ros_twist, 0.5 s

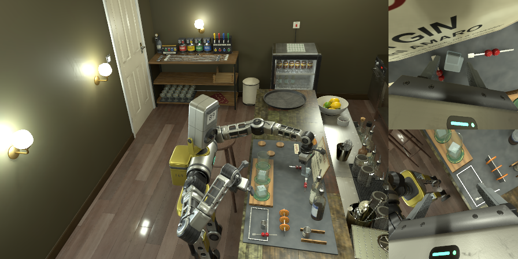R 276 -232 223, 18 46 -87, 93 -36 0, 110. L 625 158 52, 9 -6 -99, -49 -87 1, 62. Base. Camera 361 -1300 1249, -22 82 -54, 98 20 -8

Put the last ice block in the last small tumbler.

right_twist: {linear: {x: 0.000, y: 0.000, z: 0.000}, angular: {x: 0.00, y: 0.00, z: 0.00}}
right_gripper: {position: 0.110}
left_twist: {linear: {x: 0.000, y: -0.001, z: -0.002}, angular: {x: 0.00, y: 0.00, z: 0.00}}
left_gripper: {position: 0.047}
cmd_vel: {linear: {x: 0.000, y: 0.000}, angular: {z: 0.000}}
